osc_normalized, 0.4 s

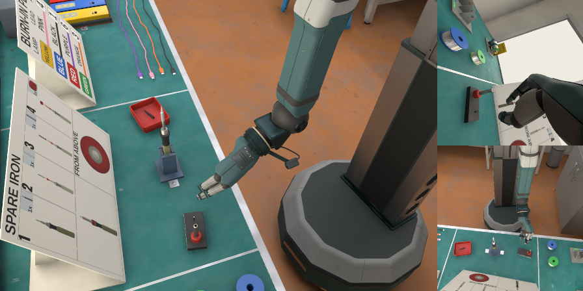R 669 4 113, 51 -32 -80, 82 44 36, 12, tips 16 28 124, 16 66 125, 7 44 74. Camera 909 429 840, -34 -55 -76, -86 51 2

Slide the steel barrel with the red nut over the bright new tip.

[0.033, 0.236, -0.093, -0.478, -0.011, 0.353, 0.76, 0.000, 0.000, 0.000, 0.000, 0.000, 0.000, 0.000, 0.000, 0.000]
